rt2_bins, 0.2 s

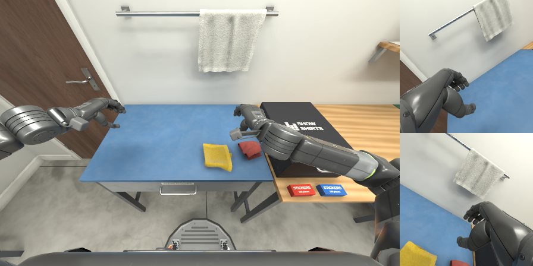R 460 -151 404, 50 14 -86, 87 0 50, 47, tips 15 16 125, 21 78 125, 4 78 125, -13 78 122, -28 80 109. L 458 312 424, 38 -24 -89, -89 15 -42, 46, tips 15 -16 125, 21 -77 126, 4 -78 126, -12 -78 122, -28 -80 110. Base. Head 0 48. Camera 75 1 773, 66 0 -75, 0 -100 0

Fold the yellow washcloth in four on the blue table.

0 132 130 117 126 141 126 148 128 133 128 128 127 128 128 127 128 128 126 128 128 125 128 128 128 128 128 128 128 132 128 128 128 128 128 128 128 128 128 128 128 128 128 128 128 128 128 128 128 128
